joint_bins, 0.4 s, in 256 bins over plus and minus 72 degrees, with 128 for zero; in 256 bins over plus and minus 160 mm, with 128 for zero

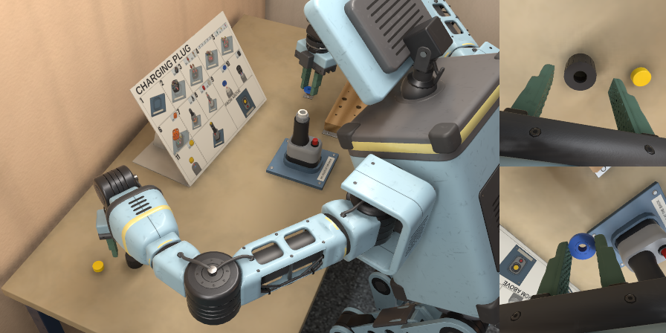R joints 133 39 -90 113 -76 86 -2, 454 -122 158, 3 13 -99, -97 23 0, 27. L joints 119 74 -90 89 -90 90 -28, 496 510 60, 1 0 -100, 69 73 0, 62. Torso joints 386. Base. Camera -183 931 1091, 44 -55 -71, -78 -63 0

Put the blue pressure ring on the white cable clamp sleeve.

136 114 137 131 135 124 148 1 128 128 128 128 128 128 128 143 128 128 128 128
